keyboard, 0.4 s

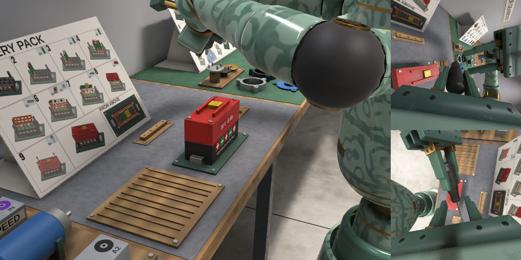R 23 186 932, -3 91 -42, -100 0 7, 42. L 21 202 878, 4 47 88, 53 -76 38, 33. Base. Camera 467, 0 42 91, 100 0 0

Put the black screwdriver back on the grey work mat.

R> f28 s13 L> x10
